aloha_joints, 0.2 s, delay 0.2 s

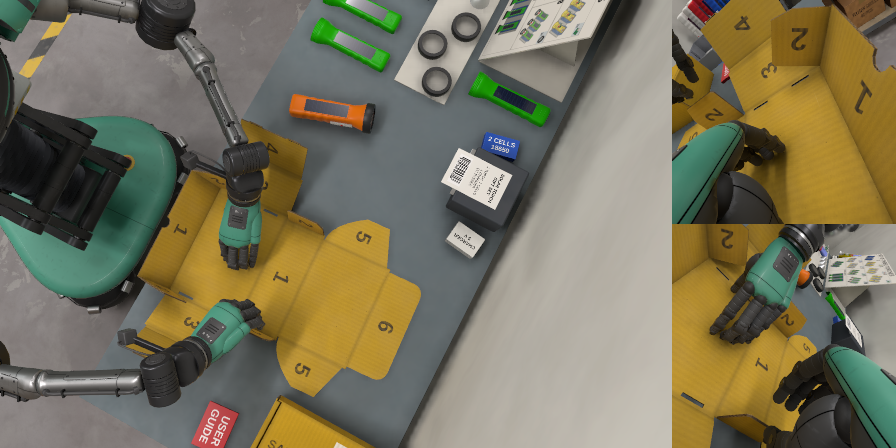R joints 81 31 -57 66 93 -71 -64, 657 -116 105, 25 4 -97, 8 99 6, 22, tips 15 28 125, 21 65 125, 4 66 125, -12 66 122, -28 69 109. L joints 67 28 -54 81 81 -71 -41, 569 42 16, 2 -1 -100, -20 98 -1, 92, tips 14 6 125, 21 -101 125, 4 -101 124, -13 -102 122, -28 -99 105. Torso joints 189. Base. Camera 829 -69 1339, -7 16 -99, 91 42 0
[1.167, 0.493, -0.950, 1.409, 1.406, -1.234, -0.713, 0.95, 0.014, 0.006, 0.125, 0.021, -0.101, 0.125, 0.004, -0.101, 0.124, -0.013, -0.102, 0.122, -0.028, -0.099, 0.105, 1.420, 0.543, -0.987, 1.153, 1.623, -1.239, -1.116, 0.23, 0.015, 0.028, 0.125, 0.021, 0.065, 0.125, 0.004, 0.066, 0.125, -0.012, 0.066, 0.122, -0.028, 0.069, 0.109, 0.189, 0.000, 0.000, 0.000]

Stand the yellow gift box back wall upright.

[1.153, 0.489, -0.959, 1.382, 1.404, -1.229, -0.733, 0.96, 0.015, 0.006, 0.125, 0.021, -0.100, 0.125, 0.004, -0.102, 0.125, -0.012, -0.102, 0.122, -0.028, -0.101, 0.105, 1.436, 0.508, -1.015, 1.106, 1.574, -1.231, -1.129, 0.24, 0.015, 0.028, 0.125, 0.021, 0.065, 0.125, 0.004, 0.065, 0.126, -0.012, 0.066, 0.122, -0.028, 0.069, 0.109, 0.189, 0.000, 0.000, 0.000]
